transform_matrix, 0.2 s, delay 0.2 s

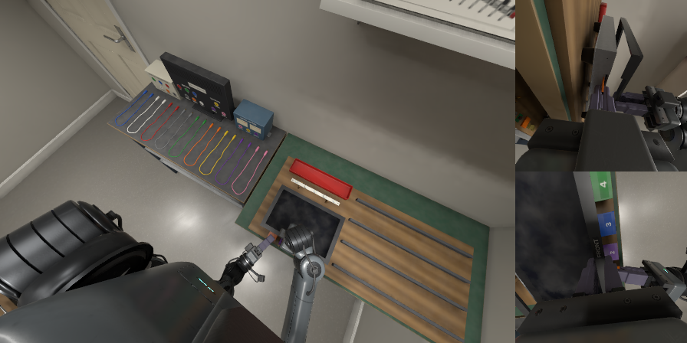R 275 -68 103, 0 0 -100, -99 -10 0, 17. L 239 -16 53, 97 -24 0, 0 0 100, 2. Base. Camera 206 32 868, 30 21 -93, 58 -82 0
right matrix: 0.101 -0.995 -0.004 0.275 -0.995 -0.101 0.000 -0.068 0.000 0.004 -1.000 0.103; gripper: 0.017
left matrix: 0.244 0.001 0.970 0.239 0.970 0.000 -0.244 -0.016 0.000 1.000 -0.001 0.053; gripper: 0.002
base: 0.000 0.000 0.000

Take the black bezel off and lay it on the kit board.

right matrix: 0.101 -0.995 -0.002 0.278 -0.995 -0.101 -0.003 -0.072 0.002 0.002 -1.000 0.107; gripper: 0.000
left matrix: 0.243 0.005 0.970 0.239 0.970 0.000 -0.243 -0.016 -0.001 1.000 -0.004 0.054; gripper: 0.020
